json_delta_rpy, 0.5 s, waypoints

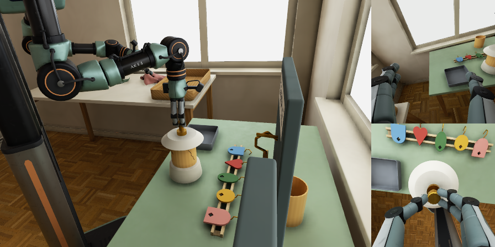R 362 -228 222, 0 0 -100, -58 -81 0, 17, tips 0 -18 145, 12 16 146, -12 16 146. L 461 202 324, 69 -65 -32, -73 -62 -29, 126, tips 0 75 145, 12 -74 147, -12 -74 147. Base. Camera 56 -900 578, 39 81 -45, 88 -47 -8

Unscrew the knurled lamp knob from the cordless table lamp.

{"right": {"position": {"x": -1.9, "y": 0.2, "z": 0.4}, "rotation": {"roll": 0.0, "pitch": 0.1, "yaw": 64.7}, "grip": 0.01, "thumb": {"thumb_x": 0.0, "thumb_y": 14.9, "thumb_z": -5.8}, "index": {"index_x": 0.0, "index_y": -10.5, "index_z": -3.5}, "middle": {"middle_x": 0.0, "middle_y": -10.7, "middle_z": -3.6}}, "left": {"position": {"x": -0.3, "y": -0.2, "z": 0.2}, "rotation": {"roll": 0.0, "pitch": -0.1, "yaw": 0.0}}, "base": {"forward": 0.0, "left": -0.1, "turn_left": 0.0}}
